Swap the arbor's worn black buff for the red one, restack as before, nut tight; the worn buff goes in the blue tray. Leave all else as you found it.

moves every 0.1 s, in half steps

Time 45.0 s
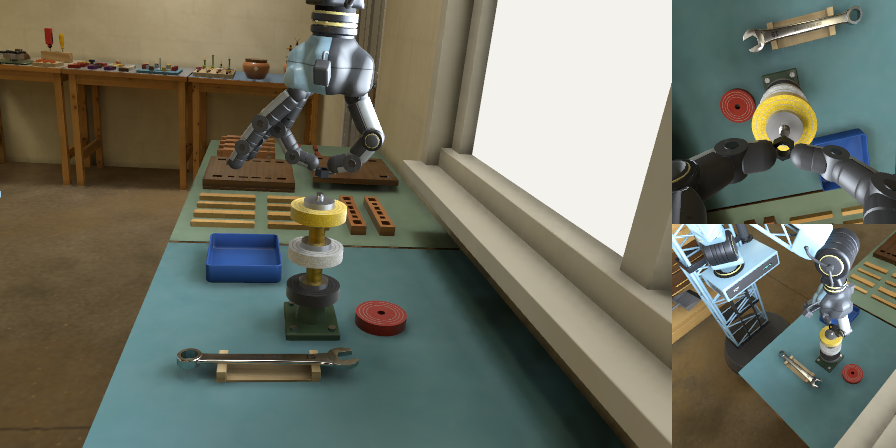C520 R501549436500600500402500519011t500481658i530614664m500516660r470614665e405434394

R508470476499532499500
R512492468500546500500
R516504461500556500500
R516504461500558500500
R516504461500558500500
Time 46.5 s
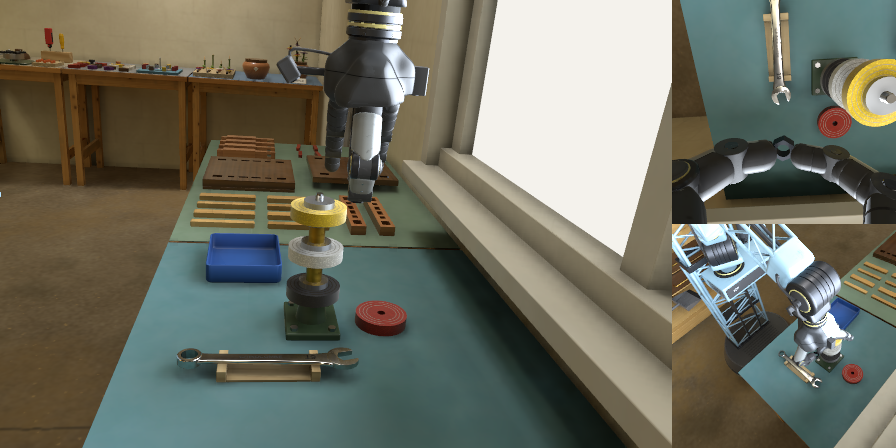C520 R512549407500600501505499600011t500481658i530614664m500516660r470615665e407434397

R515516460499558499500e514510495
R515526460500558500500
R516538461500556500500
R515554463500556500500
R515570463500556500500
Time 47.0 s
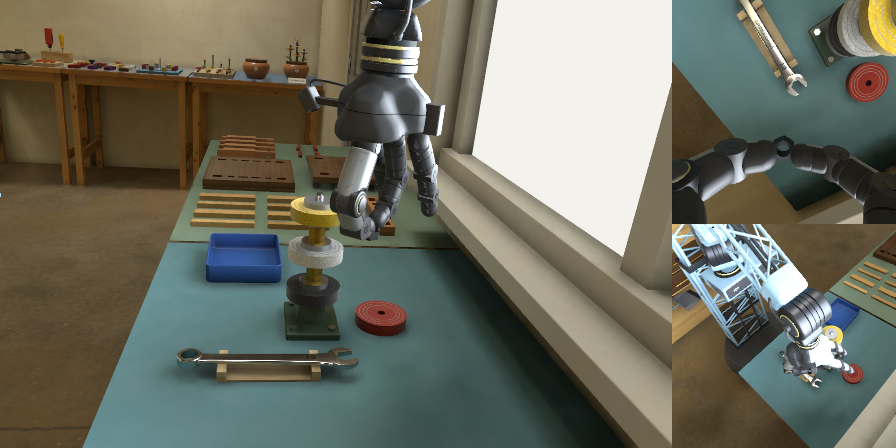C520 R516557398500600500549500587011t500481658i530615664m500516660r470615665e412438396

R513588464500552500500
R512602468499544499500
R508612476499534499500
R505614485500526500500
R505614490500518500500
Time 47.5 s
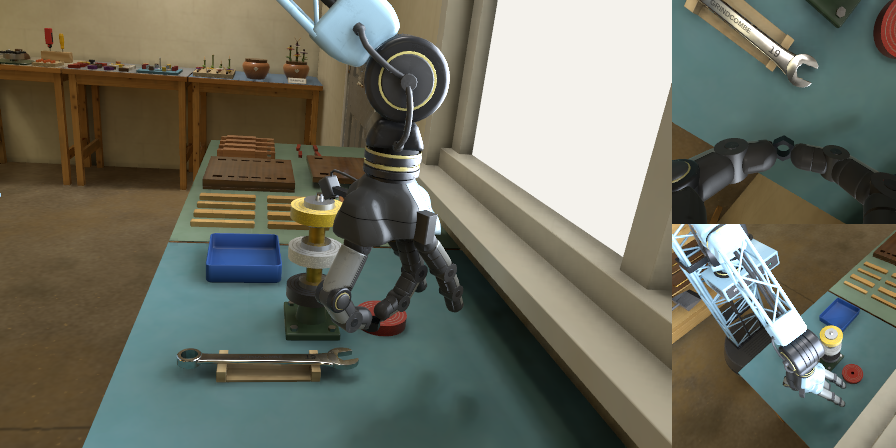C520 R519582391500600501577500564011t500481658i530615664m500516660r470615665e424448395

R503612492499512499500
R502600496
R499582499500502497500
R500556500
R499534501
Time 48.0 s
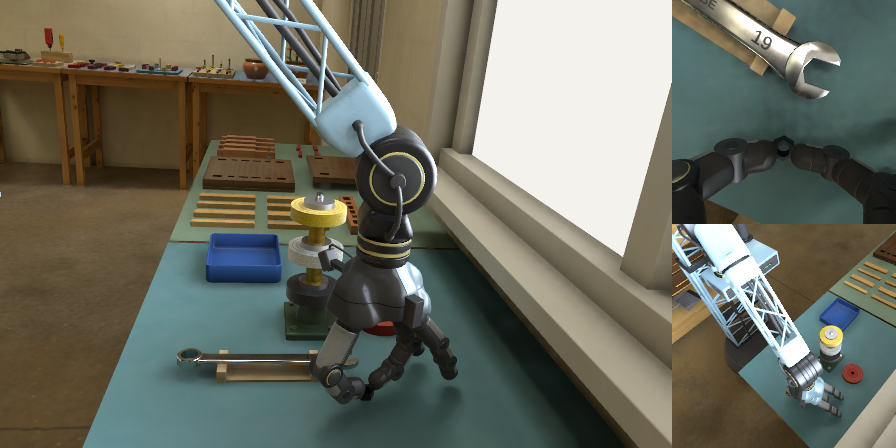C520 R519606390500600501581500559011t500481658i530615664m500516660r470615665e434458393

R500522500
R499518501
R500512500
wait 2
Rt500504498i500503498m500494497r500503497
Rt500501500i500501500m500499500r500501500
Rt500499500i500499500m500501500r500499500
